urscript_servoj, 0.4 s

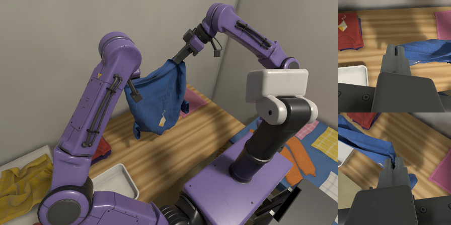R joints 151 37 75 82 -19 -94 34, 488 -96 528, 45 45 -77, 70 -71 0, 4. L joints 136 41 101 89 -37 -121 82, 483 150 529, 62 -17 -77, -26 -97 0, 2. Torso joints 643. Base. Camera 22 302 865, 54 -42 -73, -60 -80 1
servoj([2.6314, 0.6446, 1.3115, 1.4350, -0.3353, -1.6436, 0.5907]) # right
rq_move(243) # right
servoj([2.3696, 0.7080, 1.7618, 1.5602, -0.6471, -2.1130, 1.4227]) # left
rq_move(249) # left
set_torso([0.643])
set_base([0.000, 0.000, 0.0000])

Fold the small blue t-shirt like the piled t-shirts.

servoj([2.5813, 0.6059, 1.2907, 1.3722, -0.4314, -1.5305, 0.5482]) # right
rq_move(249) # right
servoj([2.2935, 0.6904, 1.7810, 1.5106, -0.8157, -2.0085, 1.3168]) # left
rq_move(240) # left
set_base([0.000, 0.000, -0.0003])
